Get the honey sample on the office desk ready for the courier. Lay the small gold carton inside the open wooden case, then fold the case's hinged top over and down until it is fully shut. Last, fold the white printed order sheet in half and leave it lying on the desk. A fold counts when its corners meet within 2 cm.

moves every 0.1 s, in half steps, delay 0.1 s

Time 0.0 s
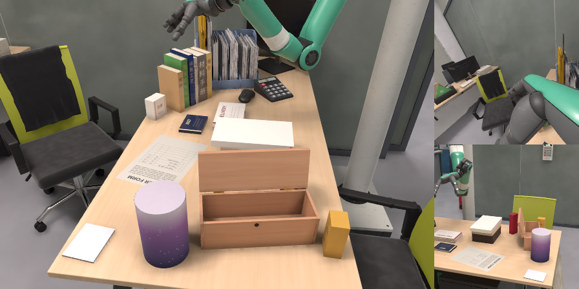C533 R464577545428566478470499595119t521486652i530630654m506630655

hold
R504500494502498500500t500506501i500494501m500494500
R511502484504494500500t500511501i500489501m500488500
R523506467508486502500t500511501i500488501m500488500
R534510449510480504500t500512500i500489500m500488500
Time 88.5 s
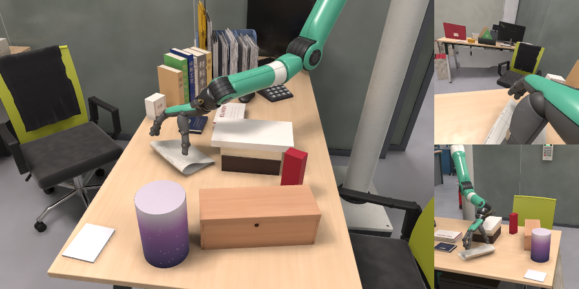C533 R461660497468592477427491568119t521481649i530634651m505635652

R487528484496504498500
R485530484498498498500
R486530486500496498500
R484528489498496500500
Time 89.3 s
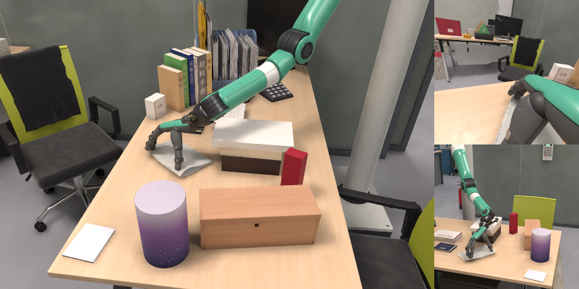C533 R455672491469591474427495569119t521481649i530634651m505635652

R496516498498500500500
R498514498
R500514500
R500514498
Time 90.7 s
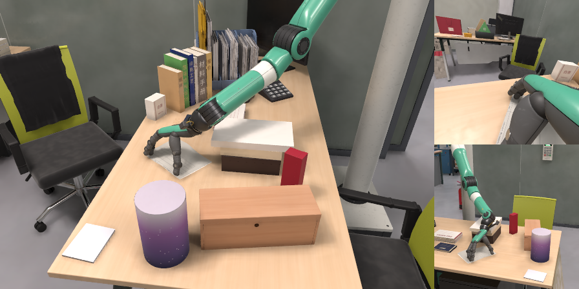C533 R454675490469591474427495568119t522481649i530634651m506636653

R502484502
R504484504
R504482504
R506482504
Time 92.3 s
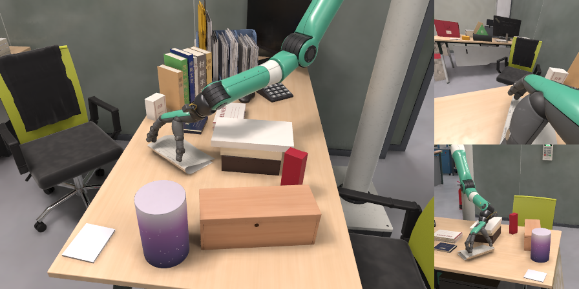C533 R457662493468591474428495570119t522481649i530634651m506635652

R485492529502500504500
R474494549498498504500
R464498565494496506500
R462504565494496506500
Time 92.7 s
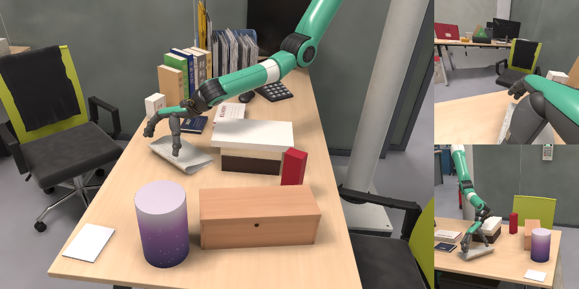C533 R451661503466590472428494569119t522481649i530634651m506635652

R466510551496498506500m500501499
R477522525502500508500
R484528501506500508500
R488528488504500506500
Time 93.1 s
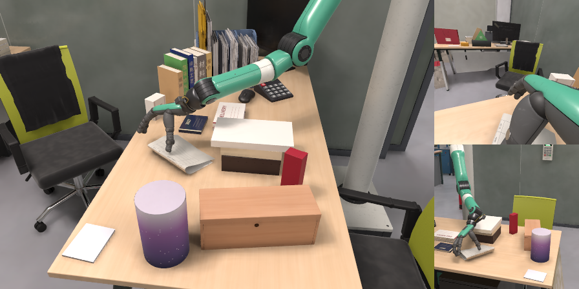C533 R446665509462588472427490568119t522481649i530634651m506636652

R488524488
R490522488
R490520488
R492520492502500500500
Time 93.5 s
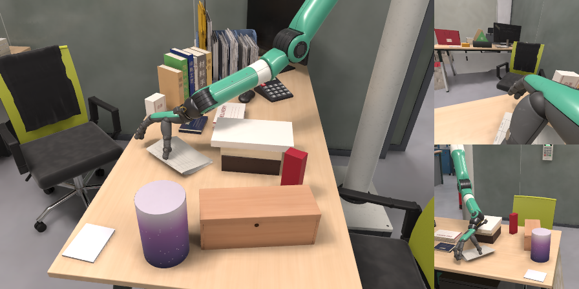C533 R443671506461588473427489568119t522481649i530634651m506636652

R496518496
R498514498
R500514498
hold
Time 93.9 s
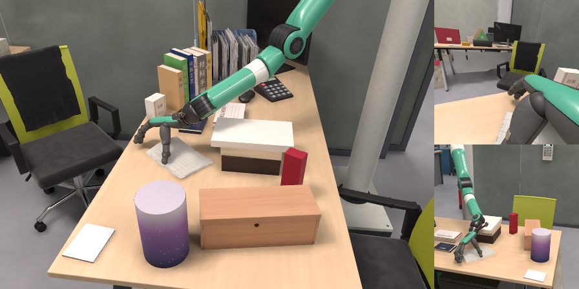C533 R442674505461588473427488567119t522481649i530634651m506636652

Rt499500500
hold
hold
hold
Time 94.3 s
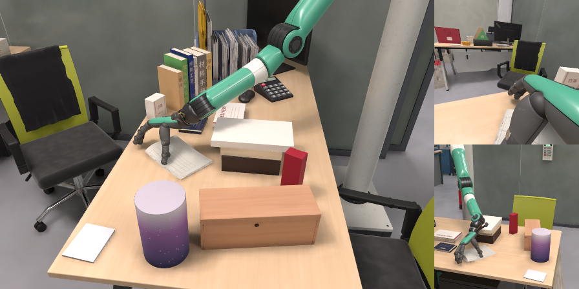C533 R442674505462588473427489567119t522481649i530634651m506636652

hold
hold
Rt498500500
hold
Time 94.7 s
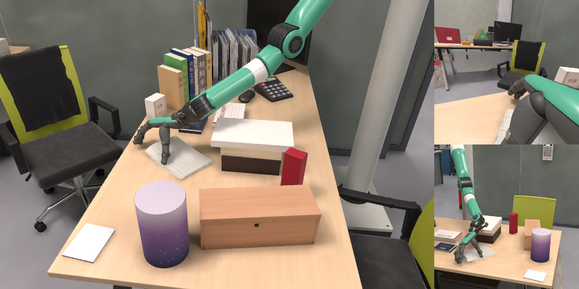C533 R442674505462588473427489567119t522481649i530634651m506636652

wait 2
R502498502
R502494502t498500500
R502490502
R504486502t501500500
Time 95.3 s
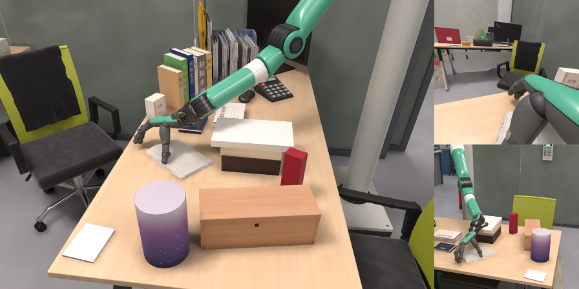C533 R442673506461588473427488568119t520481649i530634651m506636652

R504484504
R504484504
R506484506
R506482506498500500500
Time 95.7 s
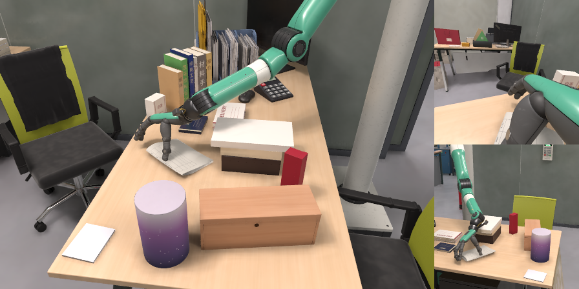C533 R443669506461588473427488567119t521481649i530634651m506636652

R506480508496500498500
R506474508494500496500
R508474510494500494500
R506476508496500494500
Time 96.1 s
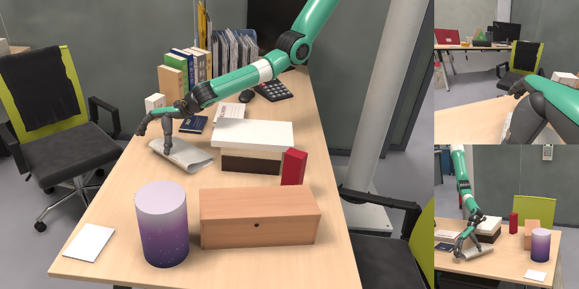C533 R445664508463588470427493568119t521481649i530634651m506636652

R504486506
hold
hold
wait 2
R504500510504500500500
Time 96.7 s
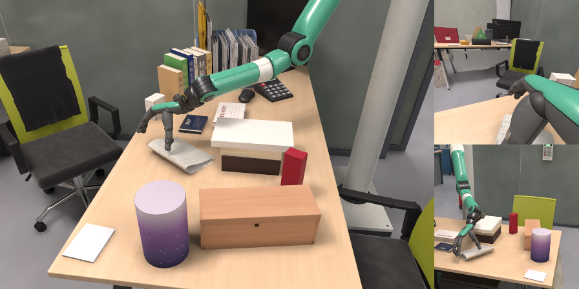C533 R446663509465588469427494568119t521481649i530634651m506636652

R511500524508500500500
R515504534510500500500
R515508534512500498500
R507520522
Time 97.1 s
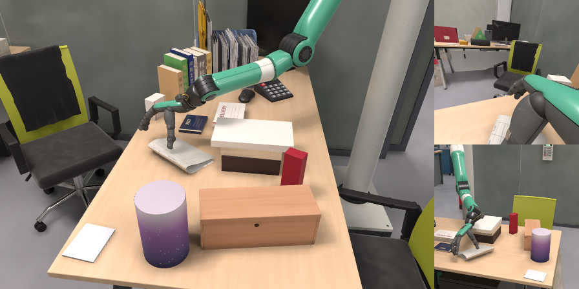C533 R448663514465590475427491568119t521481649i530634651m506636652

R498528506504500500500
R494528496
R492524492
R492520492
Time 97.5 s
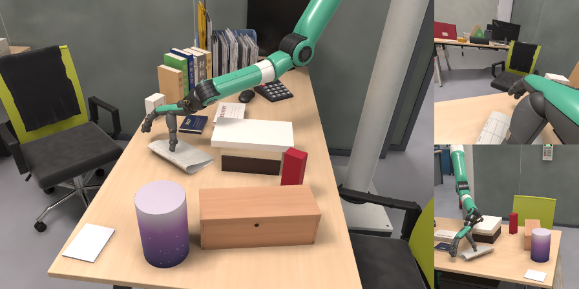C533 R448669516465591478427489567119t521481649i530634651m506636652

R496520494
R496516494
R498514496
R498508498
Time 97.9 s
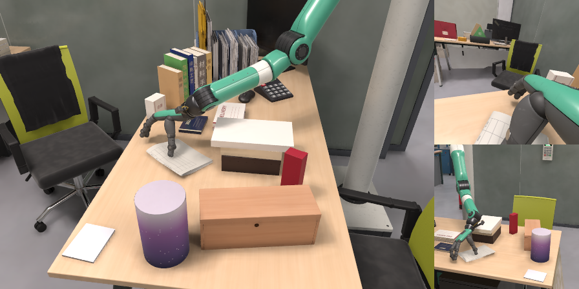C533 R446673514466591478427489567119t521481649i530634651m506636652

hold
hold
hold
hold
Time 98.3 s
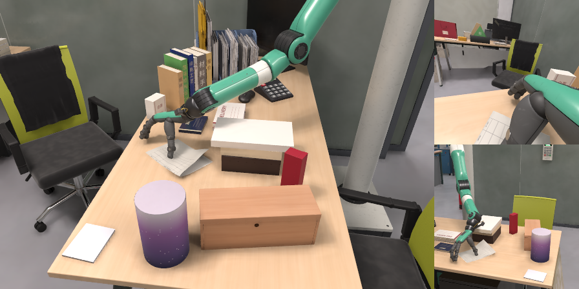C533 R446674514465591477427489567119t521481649i530634651m506636652

hold
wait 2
R500496502
R502492502
R502490500
